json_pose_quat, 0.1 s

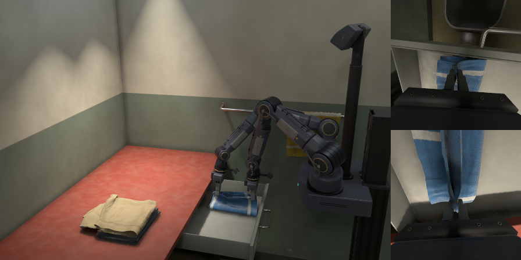R 596 -16 788, 9 8 -99, -1 100 8, 10. L 403 -13 787, 0 -17 -98, 0 98 -17, 7. Base. Camera 163 1798 1768, 28 -91 -32, -96 -29 -2
{"right": {"position": [0.596, -0.016, 0.788], "rotation": [0.043, -0.001, 0.998, 0.042], "gripper": 0.010}, "left": {"position": [0.403, -0.013, 0.787], "rotation": [0.002, -0.002, 0.996, -0.087], "gripper": 0.007}, "base": [0.000, 0.000, 0.000]}

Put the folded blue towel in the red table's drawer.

{"right": {"position": [0.597, -0.027, 0.781], "rotation": [0.044, -0.001, 0.998, 0.042], "gripper": 0.006}, "left": {"position": [0.403, -0.026, 0.781], "rotation": [0.002, -0.002, 0.996, -0.088], "gripper": 0.006}}
